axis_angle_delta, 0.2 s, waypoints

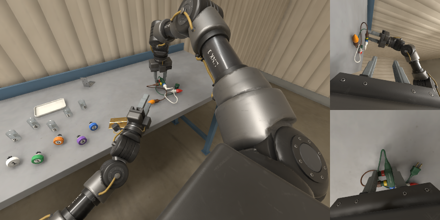R 635 -581 53, 13 -7 -99, -49 -87 0, 39. L 487 -358 107, 44 -87 22, -10 20 97, 45. Camera 108 -61 486, 51 -54 -67, -73 -69 0

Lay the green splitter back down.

right position: 1.5 1.4 -1.5; rotation: 0.28 0.63 -0.73 0.1; gripper: 0.0
left position: 0.0 0.1 0.0; rotation: -0.89 -0.24 -0.37 0.1
